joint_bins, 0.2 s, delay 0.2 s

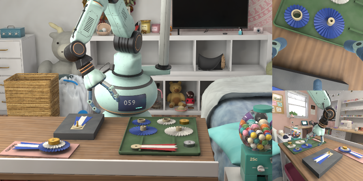R joints 36 34 97 43 61 -35, 447 -186 119, 19 51 -84, 88 -47 -9, 106, tips 0 -67 147, 51 29 147, -50 29 147. Torso joints 241. Camera 2227 -486 599, -95 22 -23, 23 97 -2

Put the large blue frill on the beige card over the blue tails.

124 127 131 132 124 153 133 128 133 129 123 125 129 133 125 128 128
